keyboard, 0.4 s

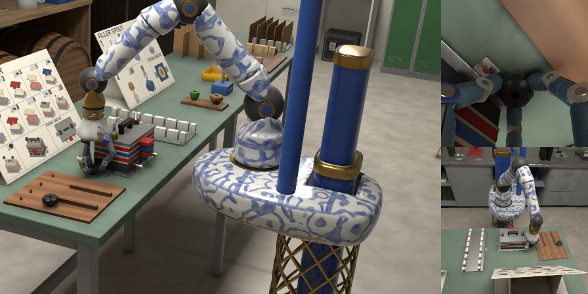R -295 759 1642, 0 100 1, -100 0 -4, 32, tips 0 -23 146, 21 12 146, -21 12 146. Base. Camera 1635, 3 38 93, 100 -8 0

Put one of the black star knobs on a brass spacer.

> r19 x15
